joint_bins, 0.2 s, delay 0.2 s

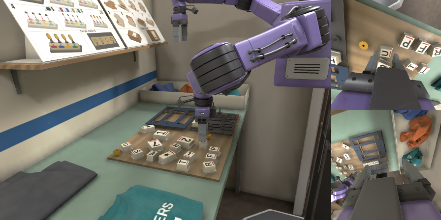R joints 126 28 59 66 -19 -114 67, 597 -215 399, 0 0 -100, 0 -100 0, 94. L joints 72 59 79 128 -88 -89 -70, 353 181 62, 0 0 -100, -18 98 0, 42. Torso joints 793. Base. Camera 118 952 452, 43 -84 -33, -90 -44 -5

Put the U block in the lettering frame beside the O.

128 128 128 128 128 128 128 255 123 125 124 122 118 136 125 113 128 128 128 128
